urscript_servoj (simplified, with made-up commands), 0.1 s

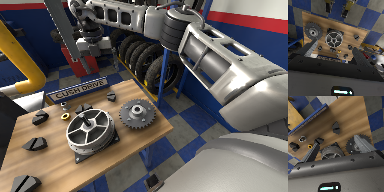R joints 100 14 -89 59 -84 97 -118, 552 -83 187, 0 0 -100, -28 -96 0, 110. L joints 142 21 -92 100 -39 98 -96, 279 33 375, 0 0 -100, -4 100 0, 110. Torso joints 402. Base. Head -30 45. Camera 110 -40 428, 61 -35 -71, -49 -87 0
right: servoj([1.7382, 0.2429, -1.5531, 1.0358, -1.4586, 1.6999, -2.0530])
right: rq_move(0)
left: servoj([2.4767, 0.3715, -1.6001, 1.7462, -0.6827, 1.7059, -1.6711])
left: rq_move(0)
set_torso([0.402])
set_base([0.000, 0.000, 0.0000])
set_head([-0.5162, 0.7896])

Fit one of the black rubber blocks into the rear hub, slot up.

right: servoj([1.6671, 0.2613, -1.5783, 1.0785, -1.4956, 1.6267, -2.0357])
right: rq_move(93)
left: servoj([2.4927, 0.4907, -1.6445, 1.8437, -0.6888, 1.6990, -1.5410])
left: rq_move(93)
